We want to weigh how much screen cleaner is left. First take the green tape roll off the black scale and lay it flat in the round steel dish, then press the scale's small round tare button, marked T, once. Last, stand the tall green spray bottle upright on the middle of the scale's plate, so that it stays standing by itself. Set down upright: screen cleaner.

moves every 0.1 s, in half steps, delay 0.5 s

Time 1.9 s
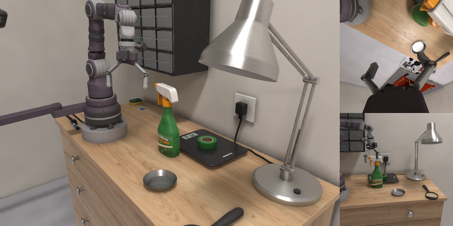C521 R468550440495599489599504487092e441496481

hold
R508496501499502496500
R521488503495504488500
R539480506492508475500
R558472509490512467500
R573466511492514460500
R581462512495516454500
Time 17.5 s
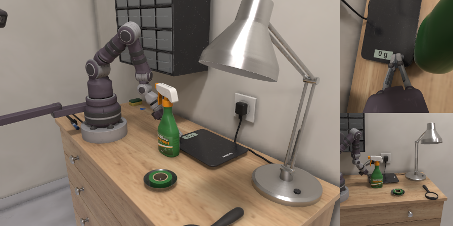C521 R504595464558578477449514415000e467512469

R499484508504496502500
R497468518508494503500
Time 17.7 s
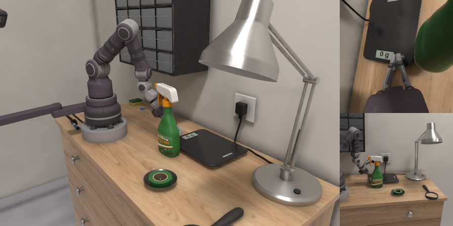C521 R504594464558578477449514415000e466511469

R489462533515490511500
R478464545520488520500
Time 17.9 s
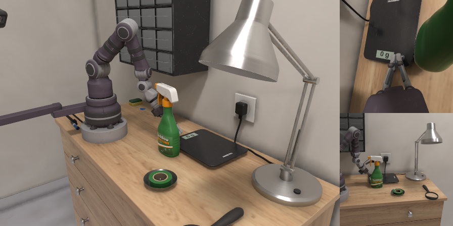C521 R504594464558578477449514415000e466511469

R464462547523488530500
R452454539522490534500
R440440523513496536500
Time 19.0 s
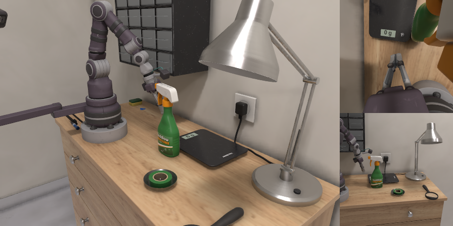C521 R490574472533594492448511416007e439496487

R536422440476522476525
R546432440478520477500
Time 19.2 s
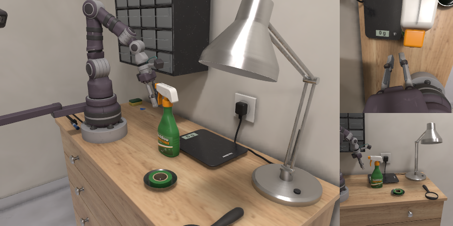C521 R485566469530594483441505420023e432496494

R547444444479520481500
R542460456483516486500
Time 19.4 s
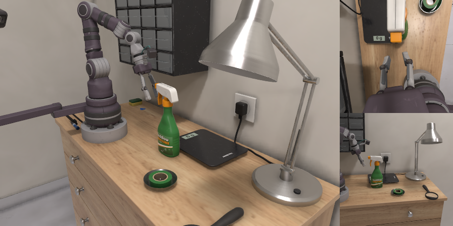C521 R483557465532590471432501426046e428498499

R534474468485514489500
R521486482
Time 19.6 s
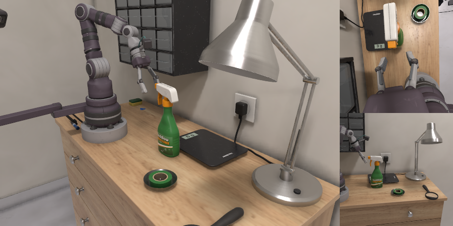C521 R484553462535587465429500430059e427498500

hold
hold
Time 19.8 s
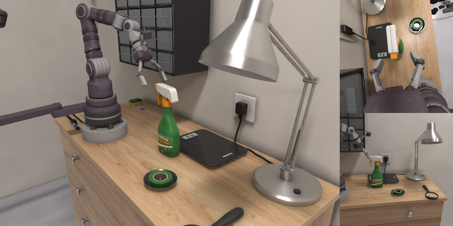C521 R488547457538582457425501434071e430497498

hold
hold
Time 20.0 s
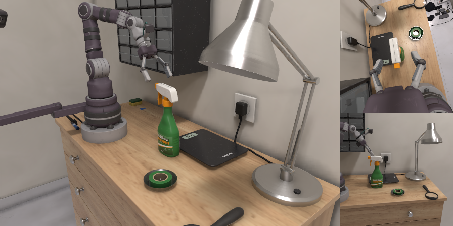C521 R492543452539578451421500438071e432497497

R502516496
R506532492
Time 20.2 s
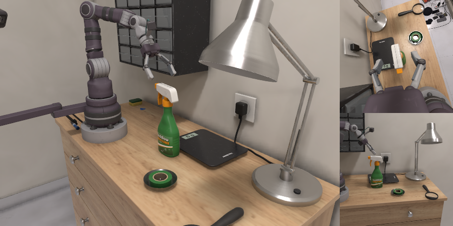C521 R493543452539576449420500440071e433497496

R510546487
R512552487500500500480
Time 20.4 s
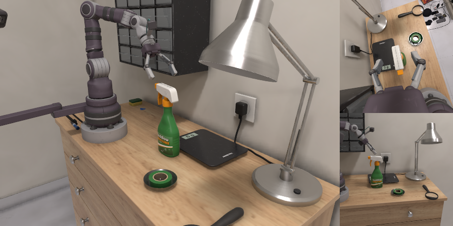C521 R494543451539576448420500440071e433497496

R511548488
R508540491500500500460
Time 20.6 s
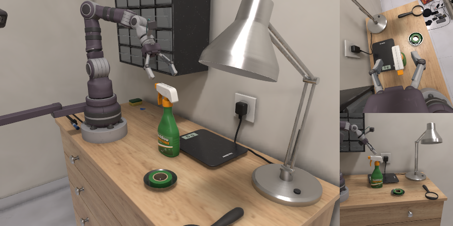C521 R494543451539576448420500440071e433497496

R505526493500500500460
R503512497500502500460
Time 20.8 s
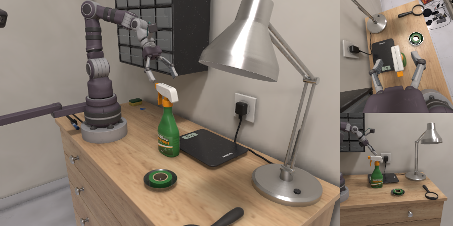C521 R495548450539576448420500440071e435496494

R502504499500500500462
R500500500
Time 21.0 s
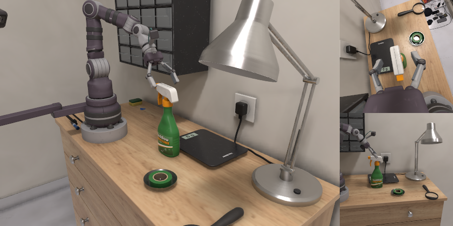C521 R496552449539576448420500440065e437496491

hold
hold
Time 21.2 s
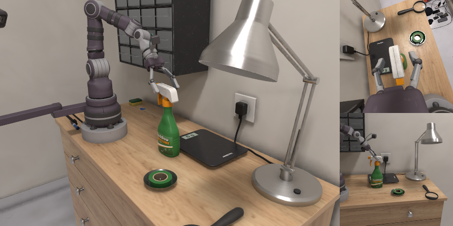C521 R496554448539576448420500440049e439496489

hold
R500478500
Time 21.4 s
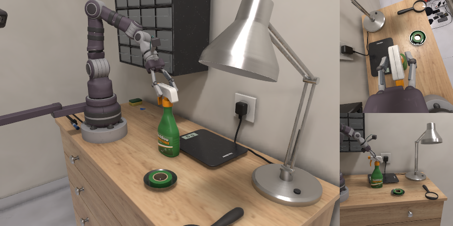C521 R496554448539576448420500440035e439496488

R500458500
R504444499500492500500
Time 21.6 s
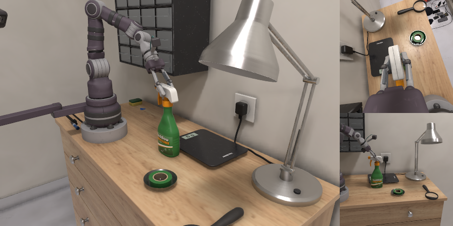C521 R496554448539576448420500440024e439496488

R510440497499480498500
R522450495497468497500
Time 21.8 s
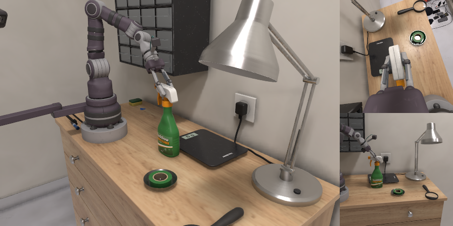C521 R496554448539576448420500440024e439496488

R533460493497462497500
R547474494499458498500
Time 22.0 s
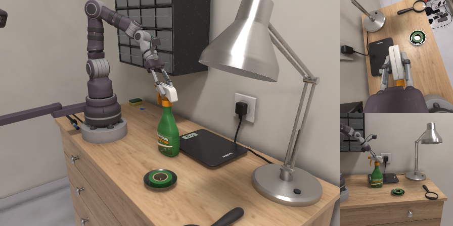C521 R496550448539577449420500440024e438496489

R559484494499456498500
R567492495499454498500
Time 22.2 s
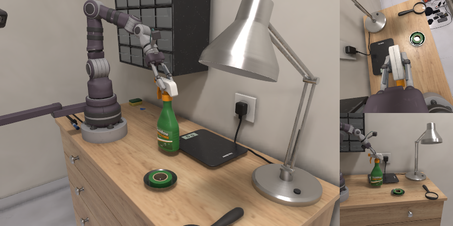C521 R497546448542577451424501435024e437496491

R571498497499454498500
R577504500500456500500
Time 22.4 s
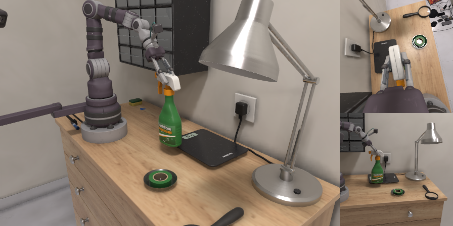C521 R499544448546576455430501429024e436496491

R579510503500456500500
R580516507500460500500
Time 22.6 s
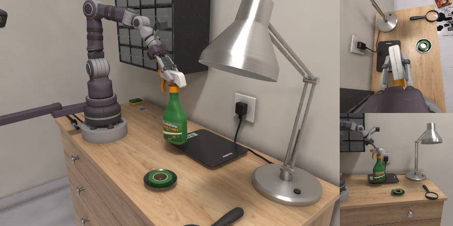C521 R504542447552576461439501421024e438496488

R577518510500466500500
R566518512500474500500
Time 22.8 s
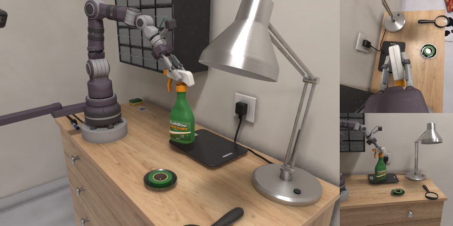C521 R511542447558576470453501412024e441496484

R553516510500480500500
R533510508
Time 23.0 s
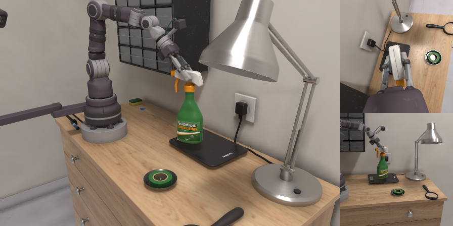C521 R518543447561576477464501407024e445497478

hold
R505500503
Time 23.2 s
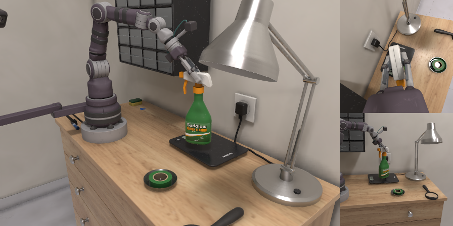C521 R522544447563576482471501404024e449499474

hold
hold
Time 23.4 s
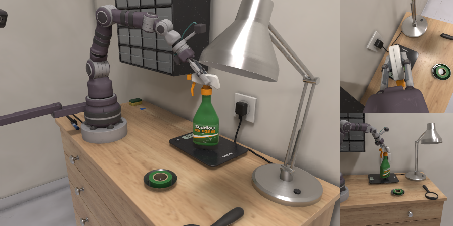C521 R527546448564576485477501403024e453502471

R500498500
R503502500
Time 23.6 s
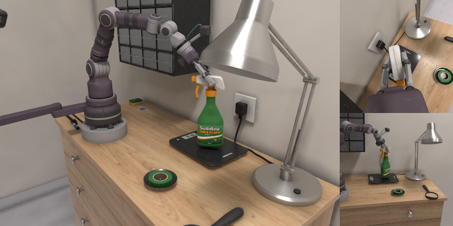C521 R529547449564576487480501402024e455503470

R506506500
R506508500
R504508502
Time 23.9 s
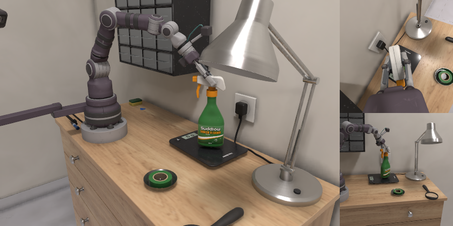C521 R530547449564576487480501402024e455503470

R501506502
R500506500
R500504500
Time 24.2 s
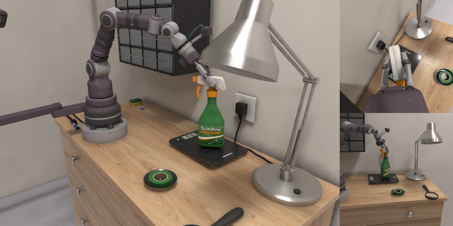C521 R530547449564576487480501402024e455503470

R498504501
R498504501
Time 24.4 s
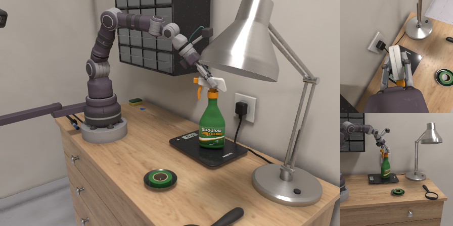C521 R530548449564576487480501402024e456503470

R498506501
R500498500
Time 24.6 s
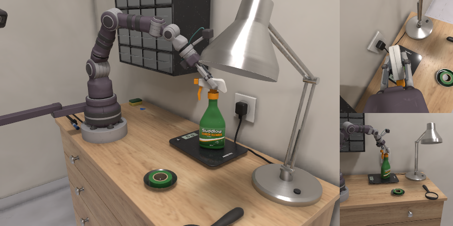C521 R531549449564576487480501402024e456503470

hold
hold
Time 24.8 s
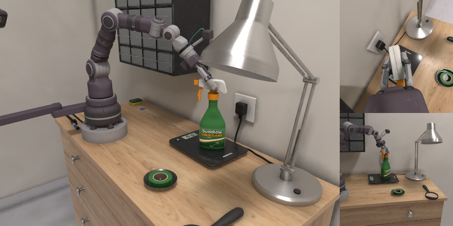C521 R531549449564576487480501402024e456504470

hold
hold
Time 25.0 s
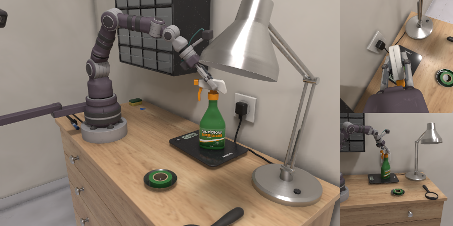C521 R531549449564575487480500402024e456503470

hold
hold
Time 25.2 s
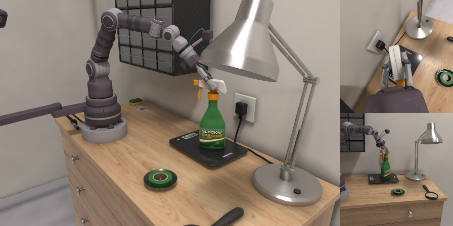C521 R531549449564576487480501402024e456503470

R500502500500500500520
hold
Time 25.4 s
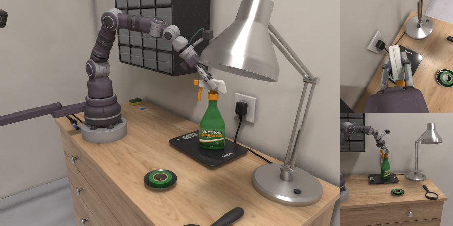C521 R531549449564576487480501402024e456504470

hold
hold
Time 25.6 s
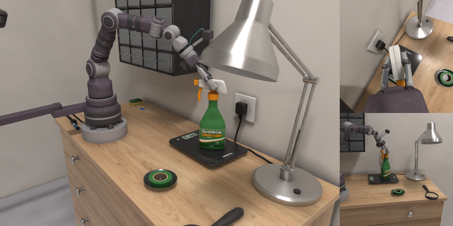C521 R531549449564576487480501402024e456504470

hold
hold
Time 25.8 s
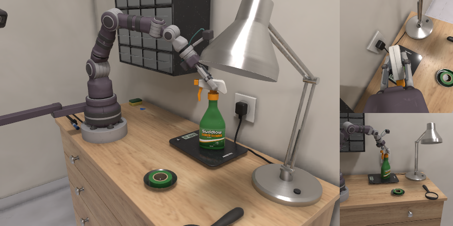C521 R531549449564576487480501402025e456504470

R497498500500500500521
R486486502
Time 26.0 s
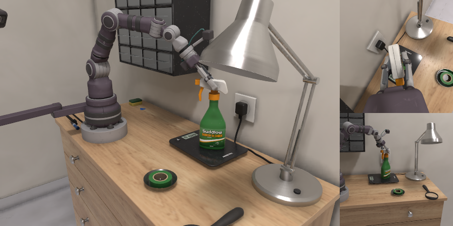C521 R531550449564576487480501402037e456504470

R473470505
R460450508
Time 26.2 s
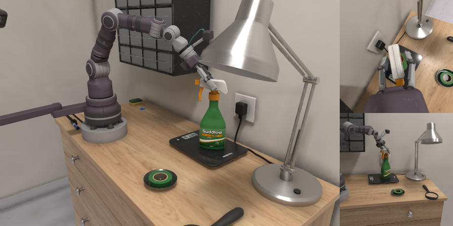C521 R531550449564576487480501402044e456504470

R450436509
R448428510
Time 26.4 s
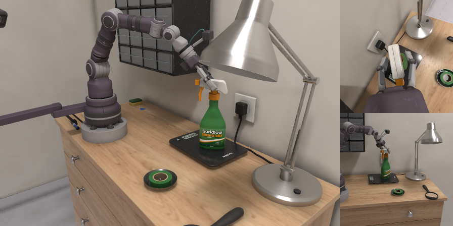C521 R530549449564576487480501402051e456504470

R453428509498500501500
R460434508
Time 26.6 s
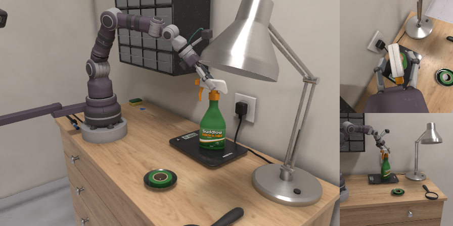C521 R528547449564576487479501402065e454502471

R470446508
R481464503
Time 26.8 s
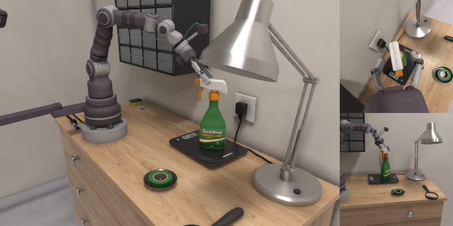C521 R525543450564575487480501402065e450500473

R491482502
hold
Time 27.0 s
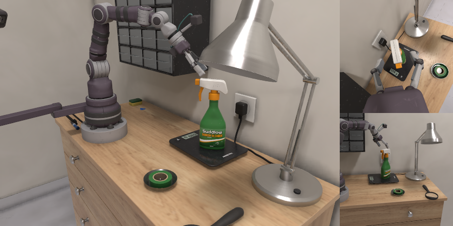C521 R521537451564576487479500402065e447498476

hold
hold
